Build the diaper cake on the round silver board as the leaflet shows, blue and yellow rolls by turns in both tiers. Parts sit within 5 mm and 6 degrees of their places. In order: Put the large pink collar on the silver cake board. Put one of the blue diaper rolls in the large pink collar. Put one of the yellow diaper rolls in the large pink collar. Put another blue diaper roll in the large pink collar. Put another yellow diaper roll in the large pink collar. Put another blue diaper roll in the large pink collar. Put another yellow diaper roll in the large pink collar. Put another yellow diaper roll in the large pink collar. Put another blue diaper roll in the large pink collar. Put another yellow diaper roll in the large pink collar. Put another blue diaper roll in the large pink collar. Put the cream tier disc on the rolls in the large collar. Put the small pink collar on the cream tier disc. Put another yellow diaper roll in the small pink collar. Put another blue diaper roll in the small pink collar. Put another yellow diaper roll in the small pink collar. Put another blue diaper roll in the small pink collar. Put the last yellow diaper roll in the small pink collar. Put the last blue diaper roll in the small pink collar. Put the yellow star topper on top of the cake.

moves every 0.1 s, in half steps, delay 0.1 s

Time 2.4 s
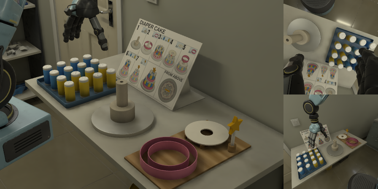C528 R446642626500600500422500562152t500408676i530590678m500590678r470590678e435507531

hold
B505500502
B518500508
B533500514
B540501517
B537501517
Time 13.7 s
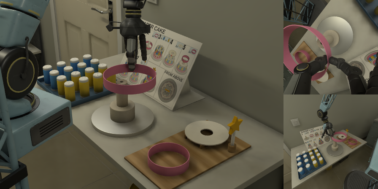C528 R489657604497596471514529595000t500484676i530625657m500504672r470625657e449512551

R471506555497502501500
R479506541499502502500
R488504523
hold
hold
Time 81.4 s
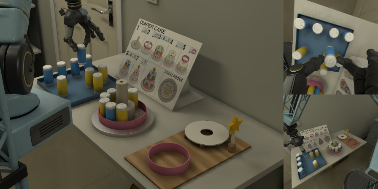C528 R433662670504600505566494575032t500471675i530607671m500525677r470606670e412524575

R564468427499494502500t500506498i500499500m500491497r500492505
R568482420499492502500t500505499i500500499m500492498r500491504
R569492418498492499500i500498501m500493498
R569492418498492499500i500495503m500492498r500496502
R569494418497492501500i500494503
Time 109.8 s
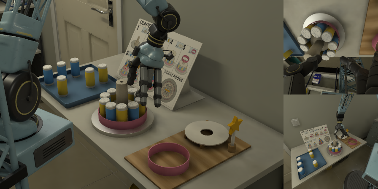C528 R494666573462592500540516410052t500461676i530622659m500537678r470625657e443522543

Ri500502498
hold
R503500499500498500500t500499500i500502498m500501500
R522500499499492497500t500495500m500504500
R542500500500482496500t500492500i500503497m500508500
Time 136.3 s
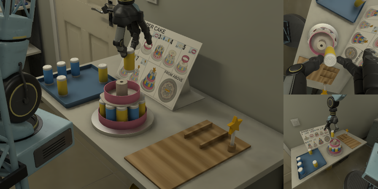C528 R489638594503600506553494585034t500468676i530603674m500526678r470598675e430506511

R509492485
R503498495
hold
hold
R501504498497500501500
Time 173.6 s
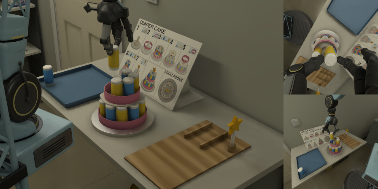C528 R474638596502600505536495593034t500470675i530595676m500527678r470595677e425505510

R501548498
R501552498
R503550499
R503548499
R502548501
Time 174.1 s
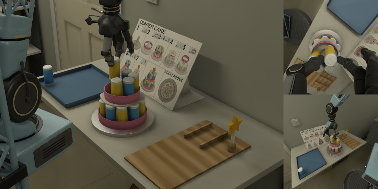C528 R474652596502600505536495593034t500470675i530595676m500527678r470595677e429508518

R500546500
R500538500
R500530500
R500516500
hold
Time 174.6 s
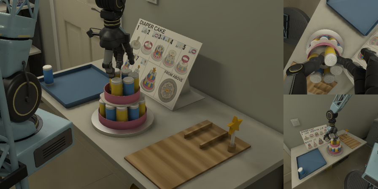C528 R474662597502600505536495593034t500470675i530595676m500527678r470595677e432510524

hold
hold
R500502500t500506499m500491498
Rt500502499m500497499
Rt500499500m500501500
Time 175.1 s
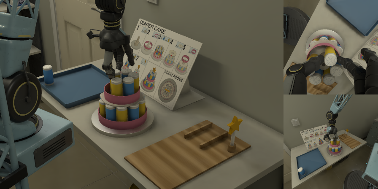C528 R474662597502600505536495593034t500469675i530595676m500527678r470595677e432510524

hold
Rt500499500
Rt500499500m500501500
R500498500t500497500m500502500
R500492500t500492500i500510495m500508500r500510495
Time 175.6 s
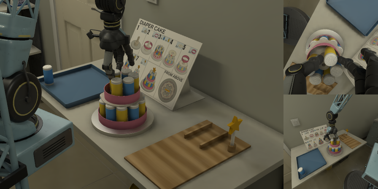C528 R474663597502600505536495593039t500467675i530595676m500530678r470595677e432510524

R500478500t500488500i500517491m500511500r500517491
R495468504t500488500i500517490m500512500r500522486
R478466517500496500500t500490500i500516489m500510500r500518487
R460476534500490500500t500494500i500514490r500512491
R442496551500484500500i500511492r500508494
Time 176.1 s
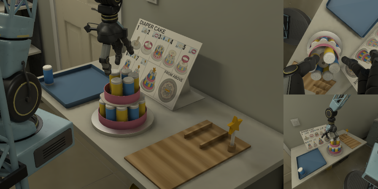C528 R470655600502600505533494594068t500453676i530618662m500544678r470620661e429509521

R429514562500482500500i500506495r500504496
R422524565500480500500r500502498
R421524567500478500500i500502498r500503497
R421524567500478500500
R423524568502480501500
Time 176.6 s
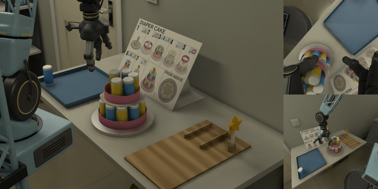C528 R451660616501600505516495599070t500452676i530622659m500545678r470622660e427512530

R421524567502480501500
R422524565502478501500
R421524567502478501500
R421524567502478501500
R422524565503480499500
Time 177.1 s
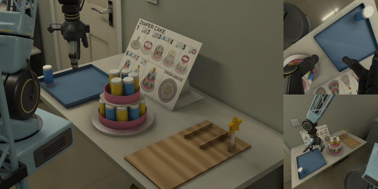C528 R428667637500600505494495600070t500452676i530623659m500545678r470623659e423520548

R422524565502480501500
R420524566502478501500
R421524567502478501500
R422522565502480501500e467540553
R426522563502480501500e467540550
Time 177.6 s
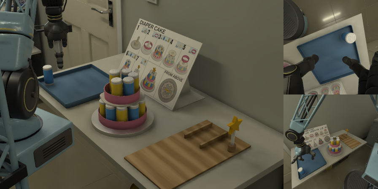C528 R406674655498600505474495597070t500452676i530623659m500545678r470623659e416531564

R433520555503482499500e475538544
R444516545503486499500e482532536
R460512534502488501500e486524527
R471508524502492501500e488518519
R485504512
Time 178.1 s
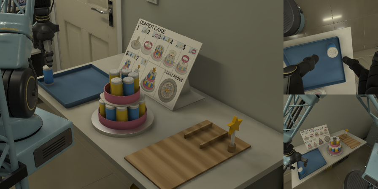C528 R393678667498600505462495592070t500452676i530623659m500545678r470623659e411539573

hold
hold
hold
R501518498t500502500i500502498m500498500r500502498
R499534497t500505500m500495500
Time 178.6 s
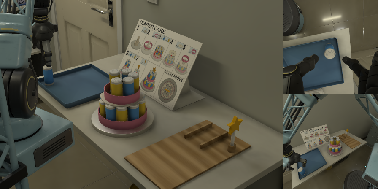C528 R392679667498600506462494592070t500452676i530623659m500545678r470623659e411539573

R501540498500498500500t500509500m500491500
R501536498t500511500m500489500
R501528498t500512500m500489500
R501518498t500512500m500489500
R501508498t500506499i500502498m500491498r500502498
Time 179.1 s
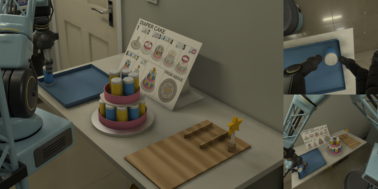C528 R392688667497600505461494592042t500466676i530622660m500531678r470622660e411544577

Rt500500501i500503497m500499500r500503497
Rt500505499i500502498m500491498r500502498
R500496500t500514496i500499501m500480494r500499500
R501478498t500522493i500495504m500469488r500496503
R507460493t500519494i500493506m500473490r500494505
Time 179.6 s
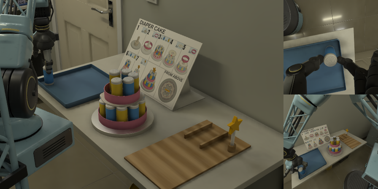C528 R392688667497600505461494592035t500469675i530620662m500527677r470618663e411544577

R524448477500490500500t500517495i500492506m500476492r500495504
R541448460500478500500t500513496i500493505m500480493r500496503
R555452445499472502500t500511497i500495503m500485495
R563454436497468501500t500508498i500499501m500488497r500497502
R565456432497468501500t500507498i500501499m500490497
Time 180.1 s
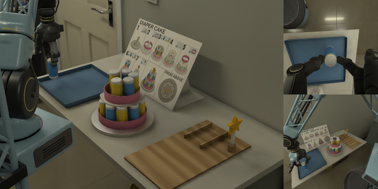C528 R402675657497600506447493584031t500471675i530606672m500525677r470610669e418534567

R566456430499468502500t500506499m500491498
R568456432499468502500t500505499m500492498
R568456432498468499500m500492498r500499500
R568456432498468499500t500505499m500493498
R568456432497466501500t500504499m500494498r500498501
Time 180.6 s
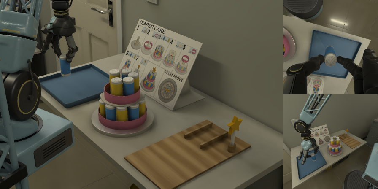C528 R422662636496600505421494561034t500470676i530603674m500527678r470607671e432519544

R568456432497466501500i500506496r500496502
R567458433497468501500i500507495
R567456433497468501500m500493498
R568456432497468501500t500505499i500506496m500491498r500496502
R568456432497468501500t500506498i500505497r500495502
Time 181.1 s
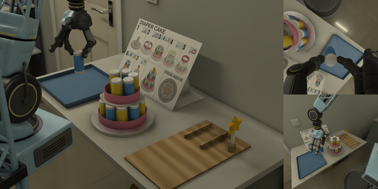C528 R440650617494600503406494533035t500470676i530604673m500527678r470602673e436511524

R567456433499468502500m500490497r500495502
R567456433500466500500i500503498r500495502
R568456432498468499500m500491498
R565458432497468501500
R565460437497470501500t500507498m500490497r500498501
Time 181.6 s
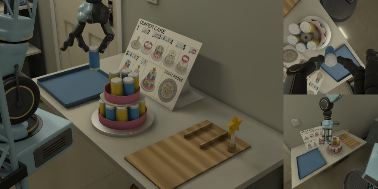C528 R458638599494600501400494503034t500470675i530608670m500527678r470596676e432505507

R559470442498474499500
R548484452500478500500i500499501m500490497
R534504467
R522518480498496499500t500506499i500499500
R507516493
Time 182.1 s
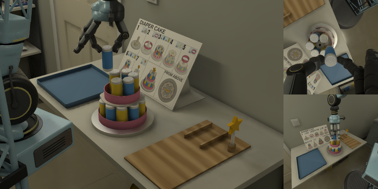C528 R469636587494600500401494487034t500470675i530606672m500527678r470594676e429504501

hold
R500500500
hold
Rt500505498i500507496m500492498
Rr500501499
R503502499i500508495m500493498r500503499
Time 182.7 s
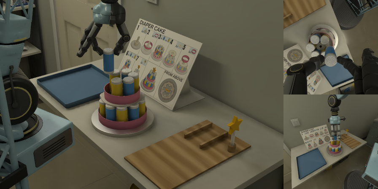C528 R470637587494600499401494487034t500470676i530603673m500527678r470594676e430504501

R506504499m500492498
R506516499t500507498i500503498m500490497r500501500
R503532499t500508498m500489497
R501544498i500499500m500488497r500498501
R501550498501500498500
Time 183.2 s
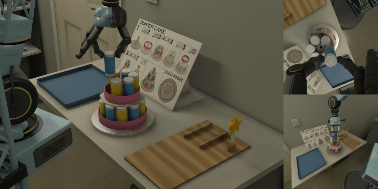C528 R471641587494600499401494487034t500470675i530609670m500527678r470597675e432505503

R501552498i500499500
R500550500t500507498i500495503m500489497r500499500
R501548498i500493504m500490497r500499500
R501546498t500506499m500491498
R500542500i500496502
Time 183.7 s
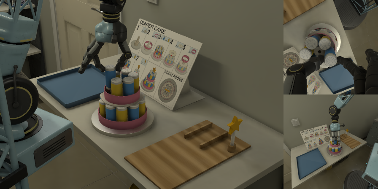C528 R471654587494600499401494487034t500470675i530604672m500527678r470595676e440508509

R500534500i500497501
R498524499i500497501m500492498
Rt500505499r500501500
Rt500504499m500493498r500503499
R500500500498500499500i500502499m500494498r500505498
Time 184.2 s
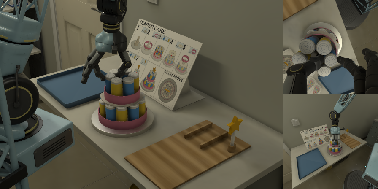C528 R471662587494600500401495487034t500470676i530598675m500527678r470596676e445510513

Ri500505497r500506497
Rt500503499i500506497m500495498r500507496
R500502500t500502499i500502499m500497499r500502499
Rt500501500i500496502m500499500r500496502
R500502500t500499500m500500501
